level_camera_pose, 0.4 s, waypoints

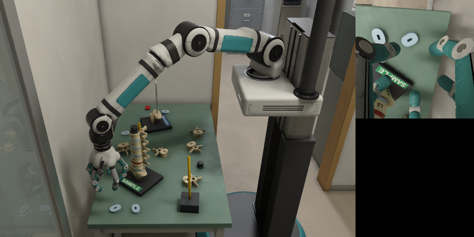R -254 799 906, 1 100 0, -64 0 77, 74, tips 0 -45 147, 42 -14 146, 26 37 146, -26 36 146, -43 -14 147. Base. Camera 1679, 0 51 86, 100 0 0
R436700477501600500436500577074t500500500i500500500m500500500r500500500l500500500 B500500500

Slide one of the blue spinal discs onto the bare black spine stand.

R436701477501600500437500578074t500502500i499500500l502501500
